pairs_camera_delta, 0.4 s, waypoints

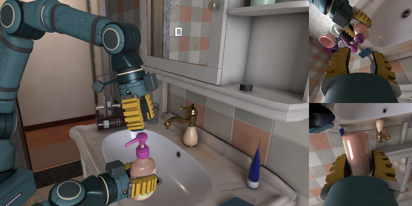R -30 189 553, 75 -6 66, -65 -23 72, 48. L -30 43 510, 22 95 20, 30 -26 92, 46. Camera 481, 0 -95 -31

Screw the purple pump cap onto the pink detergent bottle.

R: position x=+0 y=+0 z=+0 grip=-10 | L: position x=+6 y=+14 z=-18 rotation rx=+14.4 ry=-22.3 rz=+9.3 grip=+8
